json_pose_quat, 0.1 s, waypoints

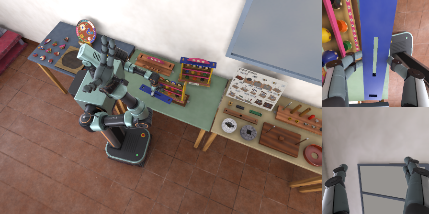R 321 -259 2087, 22 -31 93, 15 95 28, 126, tips 0 -75 146, 12 74 147, -12 74 147. L 275 320 928, 1 -2 -100, -28 -96 2, 52, tips 0 34 145, 12 -35 146, -12 -35 146. Base. Camera 591 -562 2553, -13 42 -90, 97 25 -3
{"right": {"position": [0.321, -0.259, 2.087], "rotation": [0.980, 0.149, 0.122, -0.058], "gripper": 0.126, "thumb": [0.000, -0.075, 0.146], "index": [0.012, 0.074, 0.147], "middle": [-0.012, 0.074, 0.147]}, "left": {"position": [0.275, 0.320, 0.928], "rotation": [0.010, 0.990, -0.141, 0.005], "gripper": 0.052, "thumb": [0.000, 0.034, 0.145], "index": [0.012, -0.035, 0.146], "middle": [-0.012, -0.035, 0.146]}, "base": [0.000, 0.000, 0.000]}

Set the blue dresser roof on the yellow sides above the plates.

{"right": {"position": [0.320, -0.259, 2.087], "rotation": [0.980, 0.146, 0.120, -0.058]}, "left": {"position": [0.310, 0.334, 1.017], "rotation": [0.013, 0.990, -0.139, 0.004], "gripper": 0.038, "thumb": [0.000, 0.009, 0.137], "index": [0.012, -0.014, 0.141], "middle": [-0.012, -0.014, 0.141]}}
